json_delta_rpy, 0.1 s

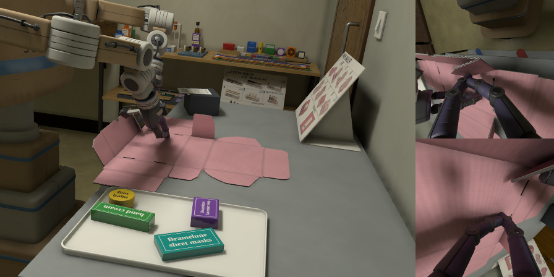R 434 44 788, 22 48 -85, -14 88 46, 0, tips 0 26 137, 0 34 156. L 348 121 824, 1 -46 -89, -1 89 -46, 0, tips 0 -26 136, 0 -33 156. Base. Camera 708 -1078 1212, -12 93 -33, 98 17 10

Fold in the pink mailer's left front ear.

{"left": {"position": {"x": -3.4, "y": -1.3, "z": -1.5}, "thumb": {"thumb_x": 0.0, "thumb_y": 0.2, "thumb_z": 1.8}}}
